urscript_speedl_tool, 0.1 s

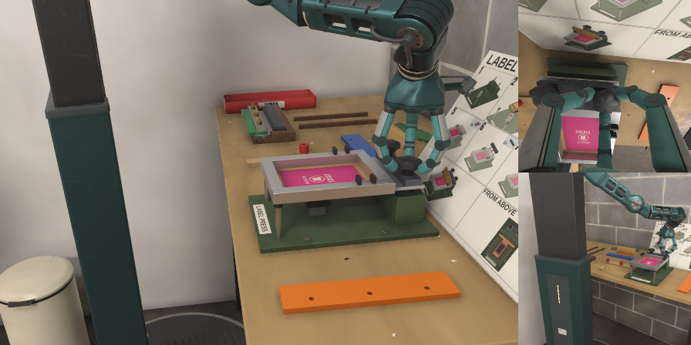R 237 295 724, 0 100 0, -31 0 -95, 37, tips 0 -26 153, 24 14 153, -23 13 153. Base. Camera 412, -1 39 92, 100 4 0

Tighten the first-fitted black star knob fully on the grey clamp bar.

speedl(in_tool([0.000, 0.000, 0.000, 0.00, 0.00, 0.00]), a=5)
rq_move(223)
set_thumb([0.000, 0.044, -0.017])
set_index([-0.053, -0.032, -0.032])
set_middle([0.052, -0.026, -0.033])
set_base([0.000, 0.000, 0.00])
